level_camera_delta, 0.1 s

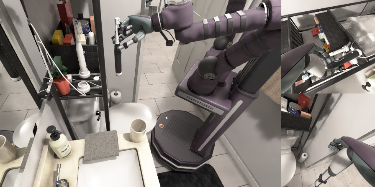R 123 216 991, 0 100 0, -84 0 54, 114, tips 15 -24 137, 21 109 141, 4 109 141, -13 110 136, -28 111 118. L -58 257 524, -71 45 -54, 57 -7 -82, 16, tips 17 -29 141, 23 -61 139, 4 -58 137, -9 -32 70, -22 -32 63. Camera 1471, 7 69 72, 99 -10 0

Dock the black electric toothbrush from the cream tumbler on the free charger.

R500500500500500500500 L473497544499485505486t501488496i499506498m500505498r500500499l500500500
